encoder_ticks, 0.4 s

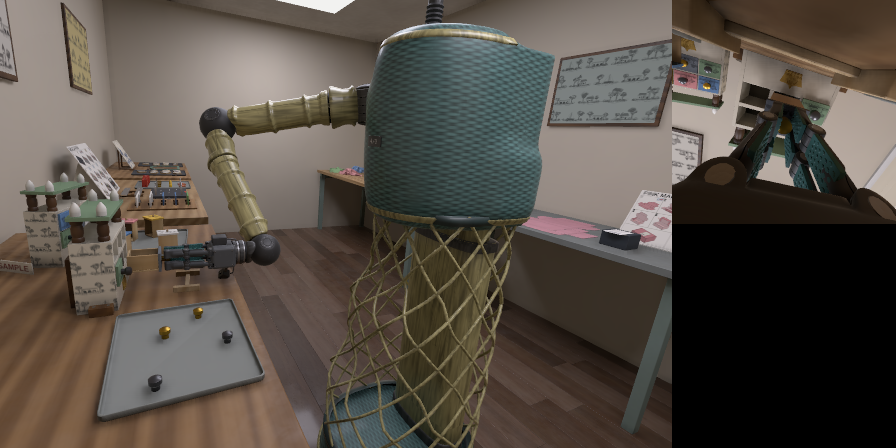R joints 81 28 43 116 -25 103 131, 698 -100 76, 100 -3 -1, 3 100 0, 14. Torso joints 804. Base. Camera 719 800 394, -45 -86 -25, -89 45 6
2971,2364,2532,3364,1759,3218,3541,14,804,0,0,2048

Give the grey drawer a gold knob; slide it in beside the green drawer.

2970,2363,2540,3353,1768,3210,3545,0,804,0,0,2048
